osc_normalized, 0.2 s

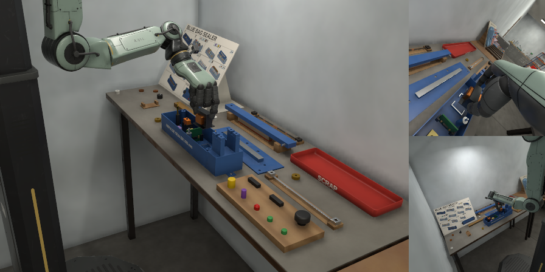R 424 -101 139, 2 -11 -99, 15 -98 11, 32, tips 19 21 149, 19 91 150, 8 54 76, -14 51 68. Base. Camera -305 -1154 671, 51 74 -43, 83 -56 2

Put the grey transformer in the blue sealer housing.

[-0.005, -0.028, -0.019, 0.000, -0.001, -0.036, 0.71, 0.000, 0.000, 0.000, 0.000, 0.000, 0.000, 0.000, 0.000, 0.000, 0.000, 0.000, 0.000, 0.000, 0.000, 0.000]
